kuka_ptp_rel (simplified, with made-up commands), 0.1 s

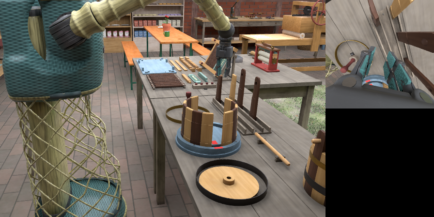R joints 118 6 39 80 -46 -57 -9, 847 21 233, 0 -1 -100, 82 -58 0, 34. Torso joints 723. Base. Camera 329 -1619 666, 10 93 -36, 99 -11 1

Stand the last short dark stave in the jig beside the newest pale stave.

PTP_REL {A1 -1.40, A2 -1.31, A3 1.70, A4 -2.45, A5 -0.52, A6 -1.74, A7 -6.89}
